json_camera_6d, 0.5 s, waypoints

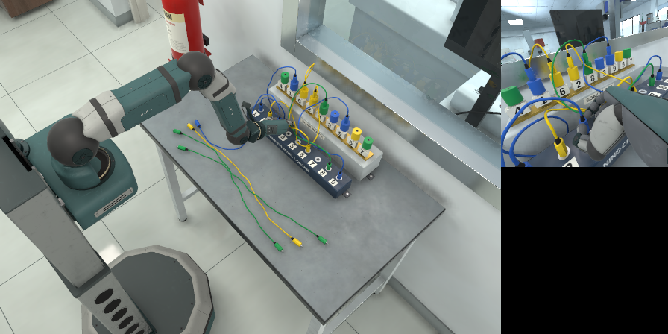R 106 -170 1632, 17 -31 93, 98 15 -12, 3, tips 18 34 106, 18 58 108, 6 44 65. Base. Camera 2125, -1 -57 -82
{"arm": {"position": [0.106, -0.170, 1.632], "rotation": [0.103, -0.937, -0.334, 0.980, 0.153, -0.125], "gripper": 0.003, "thumb": [0.018, 0.034, 0.106], "index": [0.018, 0.058, 0.108], "middle": [0.006, 0.044, 0.065]}, "base": [0.000, 0.000, 0.000]}

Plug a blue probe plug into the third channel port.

{"arm": {"position": [0.106, -0.166, 1.636], "rotation": [0.104, -0.937, -0.334, 0.980, 0.153, -0.125], "gripper": 0.000, "thumb": [0.018, 0.038, 0.105], "index": [0.019, 0.053, 0.106], "middle": [0.006, 0.044, 0.065]}, "base": [0.000, 0.000, 0.000]}
